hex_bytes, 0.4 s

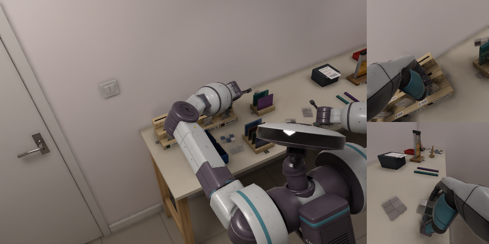R 629 1356 1390, -15 90 42, 93 -1 36, 33, tips 24 21 137, 24 94 139, 9 54 92. L 99 1273 1458, 1 100 1, 43 0 -90, 1, tips 22 -44 153, 31 -65 155, 6 -66 155. Base. Camera 1361, -7 67 74, 99 11 0

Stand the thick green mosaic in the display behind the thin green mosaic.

7EF7FE81E80C8027E7B9A800800800800800800800800800800800800800800800FFF800800800800800800800800800800800800
